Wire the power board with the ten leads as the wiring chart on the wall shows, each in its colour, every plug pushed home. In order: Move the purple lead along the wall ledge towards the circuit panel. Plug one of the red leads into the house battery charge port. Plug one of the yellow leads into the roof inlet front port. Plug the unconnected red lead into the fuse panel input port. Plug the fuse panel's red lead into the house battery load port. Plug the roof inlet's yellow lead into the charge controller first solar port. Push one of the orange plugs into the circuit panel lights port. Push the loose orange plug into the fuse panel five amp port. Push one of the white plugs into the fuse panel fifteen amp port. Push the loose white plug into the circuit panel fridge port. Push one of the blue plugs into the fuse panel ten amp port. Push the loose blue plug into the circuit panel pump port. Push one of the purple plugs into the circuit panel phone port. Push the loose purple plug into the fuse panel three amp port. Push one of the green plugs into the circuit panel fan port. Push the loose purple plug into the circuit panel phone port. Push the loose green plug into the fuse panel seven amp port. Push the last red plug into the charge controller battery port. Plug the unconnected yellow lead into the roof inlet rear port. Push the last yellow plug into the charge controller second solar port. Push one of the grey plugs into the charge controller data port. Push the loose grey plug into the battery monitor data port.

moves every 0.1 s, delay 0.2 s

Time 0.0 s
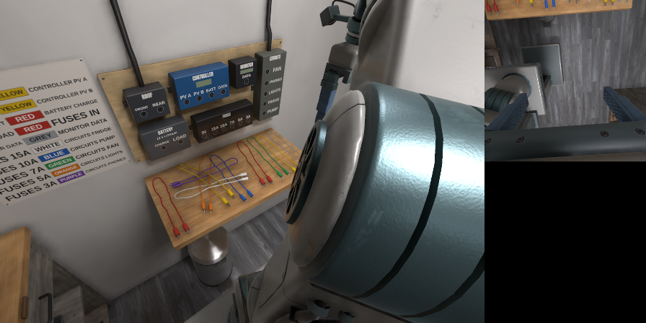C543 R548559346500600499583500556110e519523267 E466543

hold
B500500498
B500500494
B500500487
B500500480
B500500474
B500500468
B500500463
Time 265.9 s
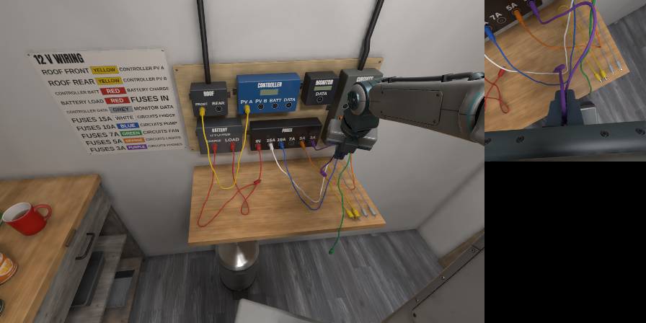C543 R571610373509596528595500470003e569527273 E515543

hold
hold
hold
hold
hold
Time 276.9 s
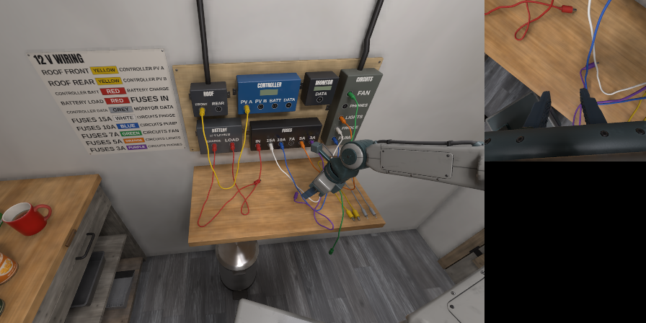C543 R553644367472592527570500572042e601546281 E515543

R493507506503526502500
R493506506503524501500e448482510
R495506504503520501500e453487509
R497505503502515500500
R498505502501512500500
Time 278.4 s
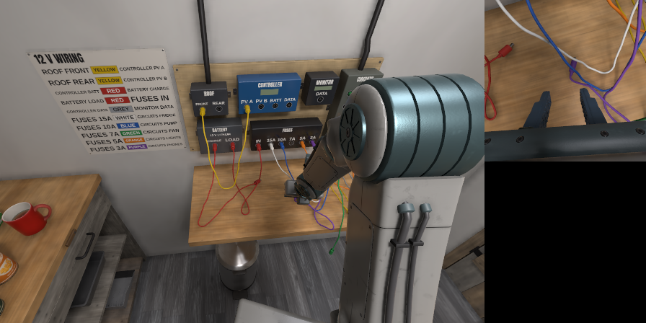C543 R548656373505587549599500489042e537532296 E515543

R502515504502511499500
R504507501
R500502500501502499500
hold
hold
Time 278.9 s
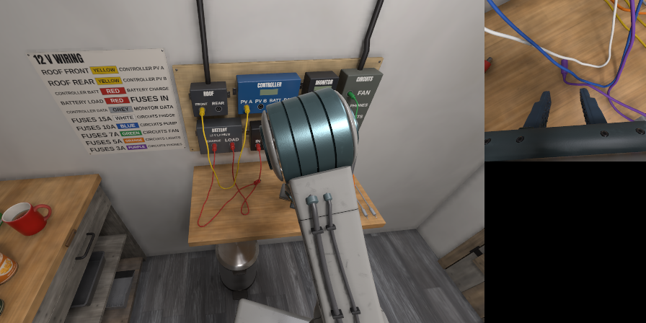C543 R549665375517585550594500467042e518541304 E515543

R502503503499501500483
R502507507499502500500
R503510512500504500500
R504513514500505500500
R505512516500504500500
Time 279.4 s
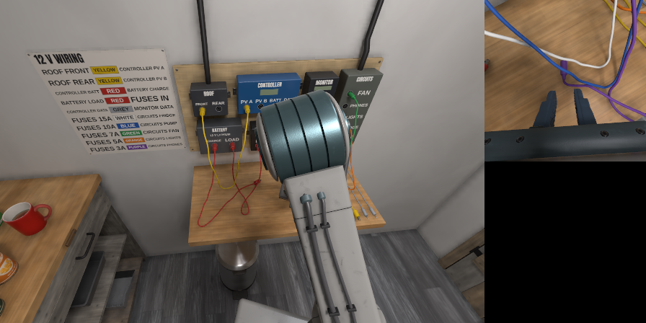C543 R549666377519585549594500465025e516542306 E515543

R506511515
R506510514
R505510513
R505510511
R504510508
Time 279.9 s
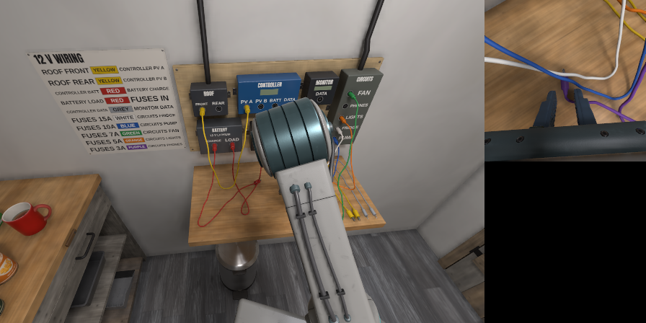C543 R552673385521585548592500460025e516549314 E515543

R503509506
R503507505
R502505504
hold
hold
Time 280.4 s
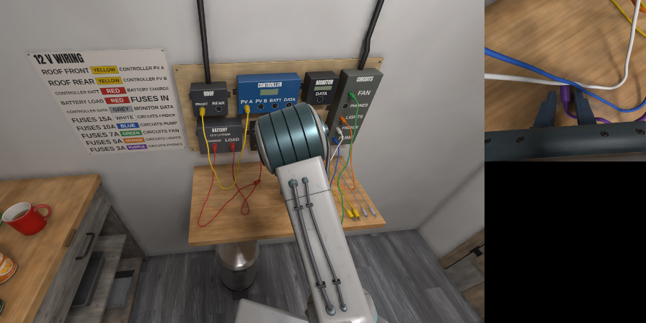C543 R554678389522585548592499460025e518554320 E515543

R500500500500501500475
hold
hold
hold
R500500499
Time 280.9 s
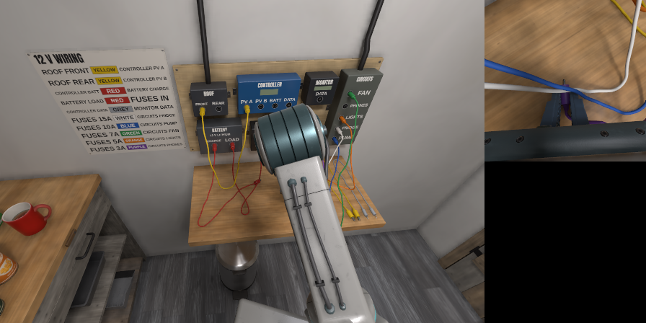C543 R554678390522585548591500459012e517554320 E515543

R499499497
R498498495
R496495490
R494493485
R491490479
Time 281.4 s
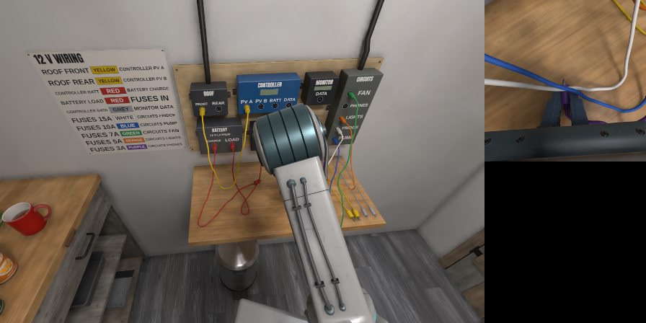C543 R553678388522585548591499459012e517554319 E515543

R489487476
R490482477
R492478480500500500500
R494476485
R495477489
